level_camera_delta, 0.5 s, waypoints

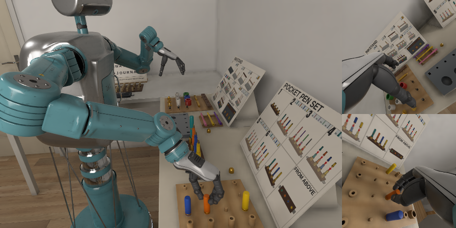R 66 438 445, 7 100 -3, 88 -8 -47, 12, tips 15 32 124, 24 58 126, 7 60 125. L -14 267 1147, 0 100 0, -100 0 -3, 96, tips 15 12 123, 21 -106 124, 4 -106 125. Base. Camera 492, -3 40 92, 100 7 0

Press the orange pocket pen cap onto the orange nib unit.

R500467503500500500488t501508498i499498499m499496499 L500500500500500500500 B500500500
